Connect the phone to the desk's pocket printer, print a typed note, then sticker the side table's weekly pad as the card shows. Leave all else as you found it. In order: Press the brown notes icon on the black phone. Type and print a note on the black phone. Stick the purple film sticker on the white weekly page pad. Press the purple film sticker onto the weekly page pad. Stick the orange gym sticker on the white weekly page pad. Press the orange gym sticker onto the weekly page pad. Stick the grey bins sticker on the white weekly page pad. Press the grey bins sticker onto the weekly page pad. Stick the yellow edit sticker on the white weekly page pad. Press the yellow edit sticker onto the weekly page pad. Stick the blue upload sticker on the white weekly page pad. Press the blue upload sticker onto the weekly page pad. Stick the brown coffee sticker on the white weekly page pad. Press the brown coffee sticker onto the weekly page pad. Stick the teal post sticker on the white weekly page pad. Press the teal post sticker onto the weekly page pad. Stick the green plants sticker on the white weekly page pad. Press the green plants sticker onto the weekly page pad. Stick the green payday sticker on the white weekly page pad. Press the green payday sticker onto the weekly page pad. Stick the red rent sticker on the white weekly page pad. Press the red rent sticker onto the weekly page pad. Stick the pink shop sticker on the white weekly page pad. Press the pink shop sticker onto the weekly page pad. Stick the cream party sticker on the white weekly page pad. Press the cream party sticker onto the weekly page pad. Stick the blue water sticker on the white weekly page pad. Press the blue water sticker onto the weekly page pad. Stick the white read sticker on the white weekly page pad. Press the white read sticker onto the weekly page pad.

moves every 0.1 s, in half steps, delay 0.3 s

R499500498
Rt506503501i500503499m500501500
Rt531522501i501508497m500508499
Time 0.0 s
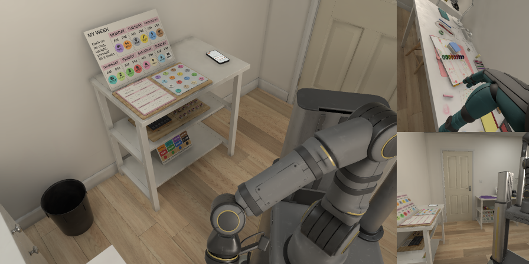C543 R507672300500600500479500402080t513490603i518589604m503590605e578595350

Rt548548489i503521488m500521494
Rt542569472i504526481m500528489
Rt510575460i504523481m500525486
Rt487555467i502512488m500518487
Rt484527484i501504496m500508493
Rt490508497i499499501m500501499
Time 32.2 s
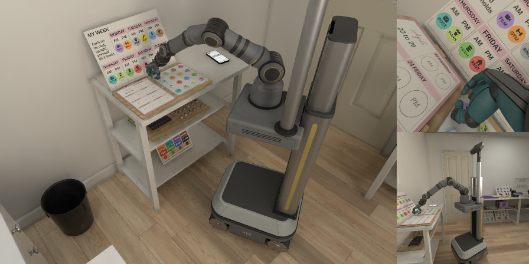C543 R439714579500600500424501564007t514525590i515553591m505536560e513628521

R499500498
hold
hold
R523494535500490500500t500499500i500501500
R545492570500480500500t499493500i499507500
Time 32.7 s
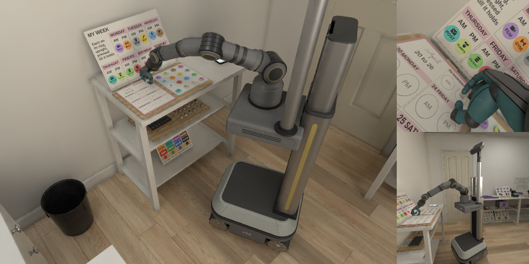C543 R433712569500600500430500572008t514524590i515554592m505537562e510633509

R567502602500472500500t499489500i499511500
R570516605501470502500
R549518577501476502500
R527510544
hold
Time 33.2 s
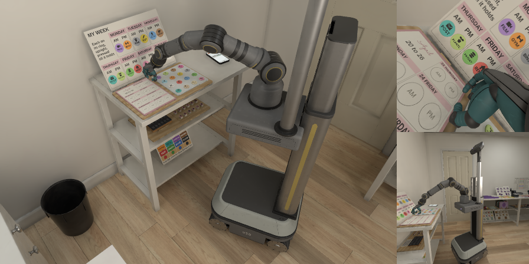C543 R438712577501600500425501566017t514519591i514560592m505537562e512628518

hold
hold
hold
R500506500
R502514499t500502500i500497500
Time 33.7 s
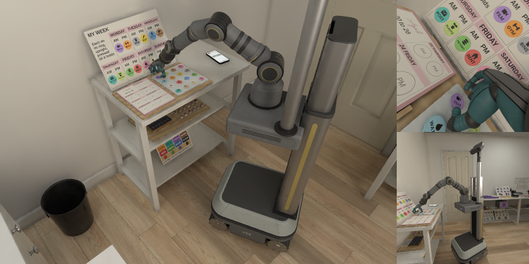C543 R444715587500600500418500557025t513513590i514565592m505537562e517624531

R502518499t501508500i501492500
R502518499i500495500
Rt500502499i500498499m500500499
R501506502t499497500i500498500m499500500
Rt500502500i500495500
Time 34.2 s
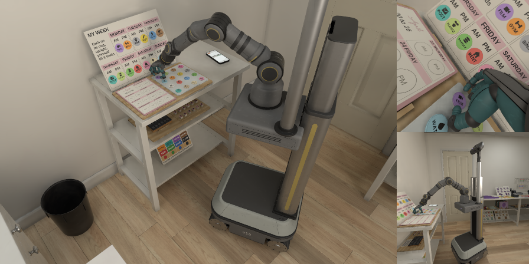C543 R444717587500600500418500558018t514518591i514560592m505537562e516625532

Rt500502501i500496501m500500501
Rt501504500i500496501
Rt500501499i500499499m501500500
Rt500503498i500497498m500500497
hold
Rt501504499i501495499m500500497
R500500500m500500497
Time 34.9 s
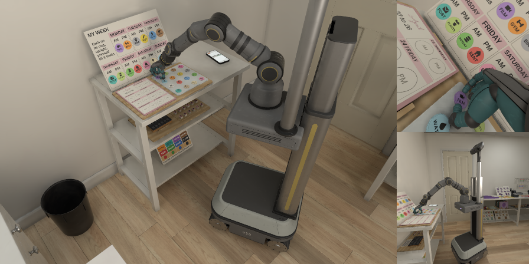C543 R444717587500600500418500558015t514519591i514557592m505536563e516626532

R500492500
R498482499t500503499m500500497
R489480484500504500500
R477482465500510500500
R460488434500518500500m500501498
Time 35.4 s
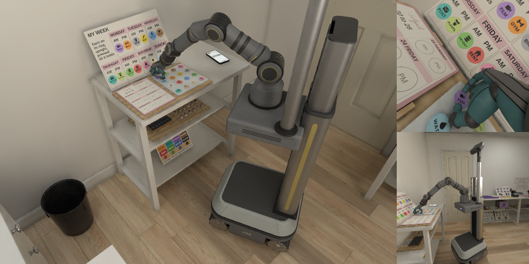C543 R444717587500600500418500558015t514520591i515557591m505537558e516625532

R445488412500526500500
R435488398500530500500
R431488391500534500500
R431492389500534500500
R431496389502534499500
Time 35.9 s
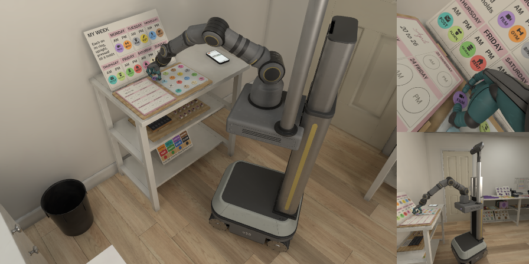C543 R439714579500600500423500564015t514520591i515557592m505537555e513627521

R429502389502534499500
R432506393501532502500
R442508406501528502500
R456508427501522502500
R473506456500514500500
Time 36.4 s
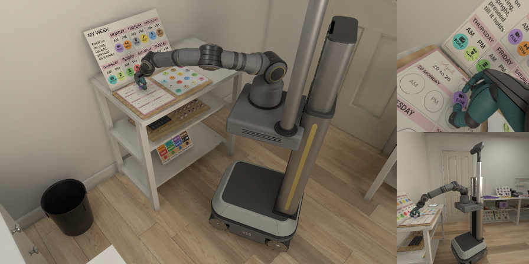C543 R425713557500600500439501580015t514520591i515557592m505538554e508642500

hold
hold
hold
hold
R500506500500502500500
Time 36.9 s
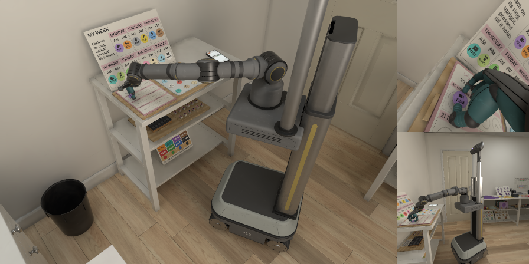C543 R416714542500600500452500587015t514520591i515557592m505538554e506654499

R500512500
R500514500500504500500
R501510502i500496499
Rt500501500i500499500
R502498501t500499500i500501500
R503492497t500498500
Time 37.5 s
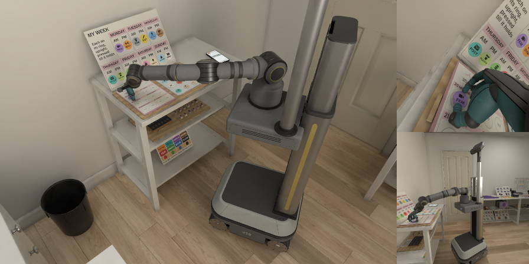C543 R416716542500600500453500588015t514520591i515557592m505538554e506655500

R506488492t500497500i500502500
R514488477t499493500i499507500m500499503
R521494465t499495500i499507500m500500505e519488449
R520506467m500500505
R513514480m500500505
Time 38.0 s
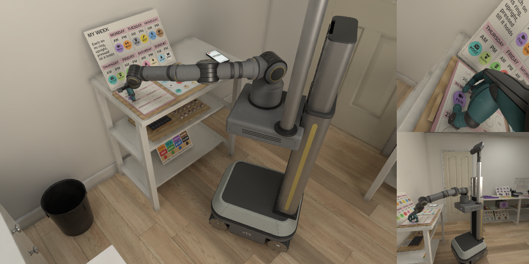C543 R416716542500600500453500589017t514518591i514558592m505538554e506655499

hold
R502508499
hold
hold
R502496501
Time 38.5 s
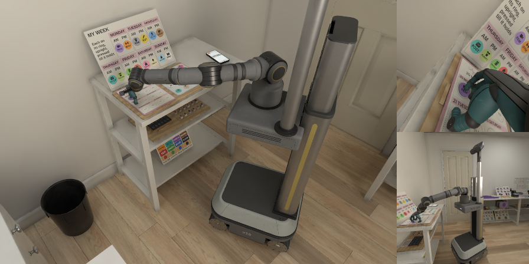C543 R419716537500600500453500588025t513513591i513565591m505537561e508654493

R503488503498498501500
R515484516498494501500
R529484535500488500500
R553484562500480500500
R572486583500474500500
R586488596500468500500
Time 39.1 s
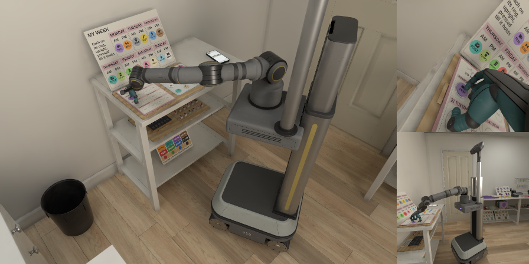C543 R420715538499600500452500588025t513513591i513565592m505537562e508652492

R591492601500466500500
R592494603500466500500
R591498601499466498500
R591500601499466498500
R591502601499464498500
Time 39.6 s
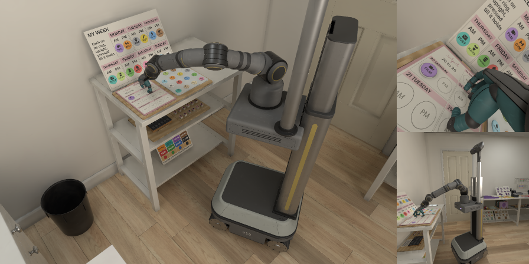C543 R435713554499600500436500577025t513513591i513565592m505537562e512635494

R590504603500464500500
R585504600502464501500
R573502587501470502500
R557500569501476502500
R535500544
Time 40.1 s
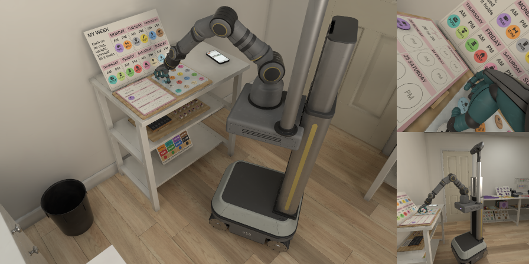C543 R453714574500600499420501560025t513513591i513565592m505537562e521616522

R519502522500492500500
R507502509
hold
hold
hold
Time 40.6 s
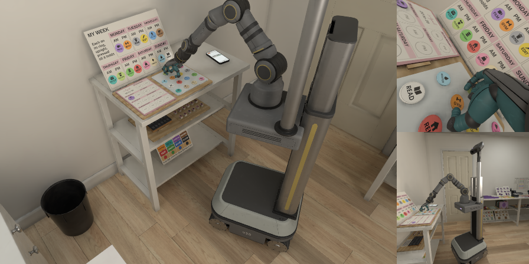C543 R463714585500600500413500549025t513513591i513565592m505537562e534613544

R500506500
R502514499t500503500i500497500
R502520499t501509500i501491500
R502520501t501507500i500497500
Rt500503499i500498499m500500499
R500506500t500496500i501496500m500500501
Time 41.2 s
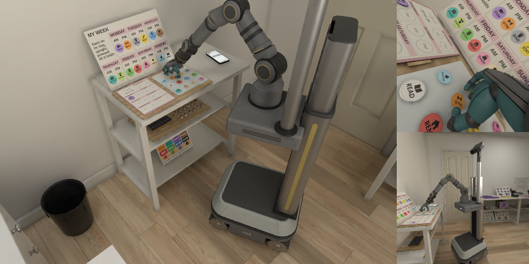C543 R463716585500600500413500548023t513514591i513564592m505537562e534613545

Ri500498500
Rt500499499i501497499m500500499
Rt500503499i500496499m500500497
hold
R500502500m500500497
Rt500502500m500500497
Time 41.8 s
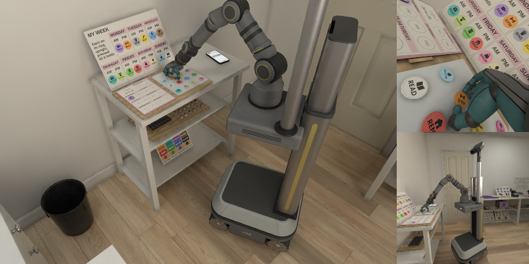C543 R463718585500600500413500549017t514517590i515557591m505537561e534615547

hold
R500500500m500500497
R500492500i501496499
R498482499
R488480489498504501500
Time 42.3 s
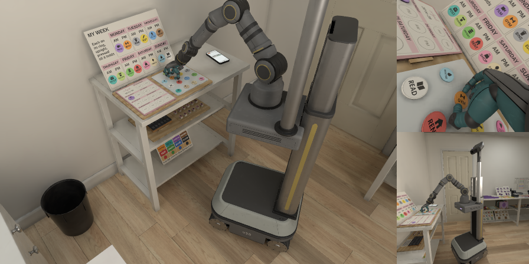C543 R463717585500600500413500548015t513519590i514557591m505537557e534615547

R474482476498510501500
R454488457500522500500
R437490441500528500500
R426490430500534500500
R421488427500536500500
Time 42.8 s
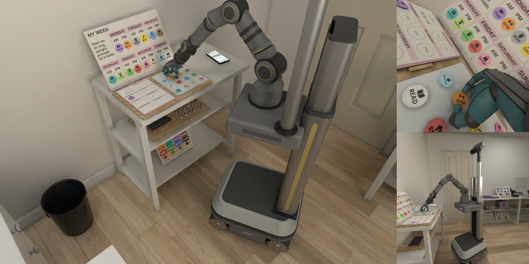C543 R461715583500600499414500551015t514519591i515557591m505537555e533613543

R418488426502536499500
R416490424502536499500
R416492424504536501500
R418498424502536501500
R420502423502536501500
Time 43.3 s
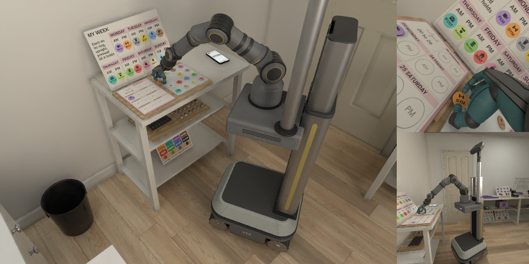C543 R446713570500600498428501569015t514519591i515557591m505537555e517620516

R423506426502536499500
R434508436502530499500
R448508450500524500500
R468506470501516502500
hold
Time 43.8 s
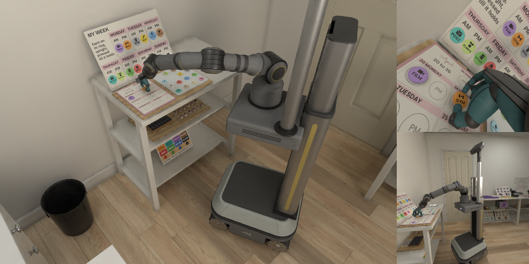C543 R430713555500600499447501585015t514519591i515557591m505537555e510640495

hold
hold
hold
R501504502498502501500
R499510502498504501500
R499514502
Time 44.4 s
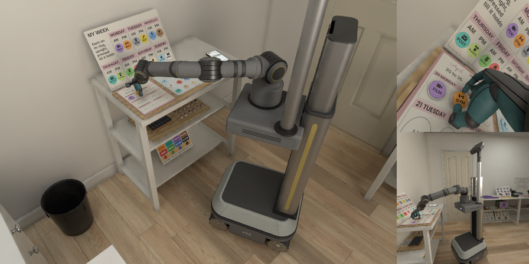C543 R424714549500600500455500589015t514519591i515557591m505537555e508649494

R499512502i500497499m500500499
R501506502t500501500i500499500
R500498500t500499500i500501500m500500501
R503492497t500498500m500500501
R506486492t500497500i500502500
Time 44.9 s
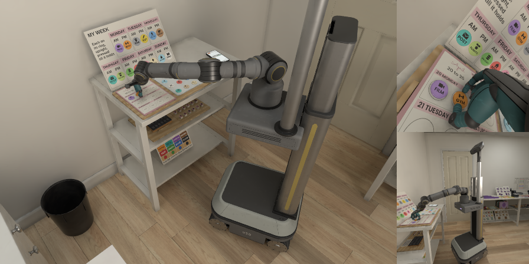C543 R424716549500600499457500590015t514519591i515557591m505537555e507651495

R514488477t499494500i499508500m500500503e510496470
R521494463m500500505e515496458
R519506465t500497500m500500505e516502460
R510514478m500500504e508504479
R505514494e502506493
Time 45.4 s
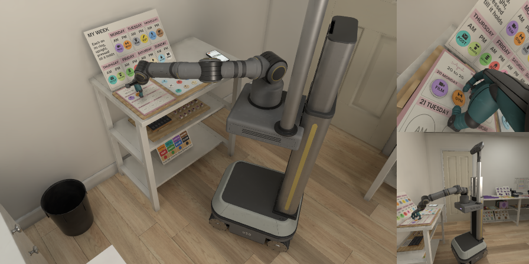C543 R425715547499600499457500590022t513515591i514562591m505537557e508650494

Re498506501
hold
hold
Ri499501501
hold
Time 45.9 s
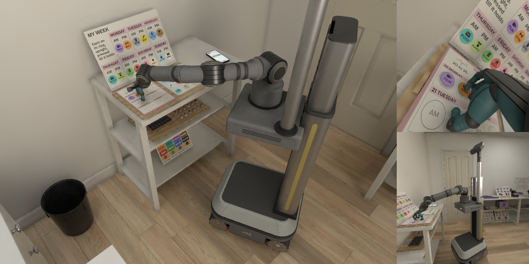C543 R427716544499600500457500590025t514513591i514565591m505537562e510650489

R500498500
R501490502
R509486510i499501502
R524484526
R545486549500496500500i500499500
R569488574500494500500
R587490594500492500500
R596490603500492500500
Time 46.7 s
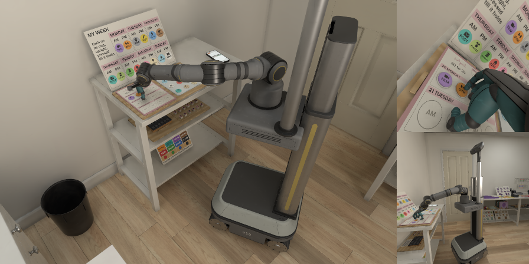C543 R428715545499600499457500590026t514513591i513566592m505537562e510649488

R599490607499492498500
R599492607501490498500
R599496605499490498500
R597498605500490500500
R597502607500492500500
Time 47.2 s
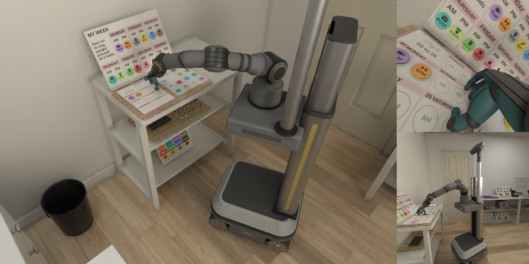C543 R444713562499600499452500588026t514513591i513565592m505537562e513635493

R597504607500492500500
R599506607500492500500
R599508607500492500500
R588506597500492500500
R574504583500492500500
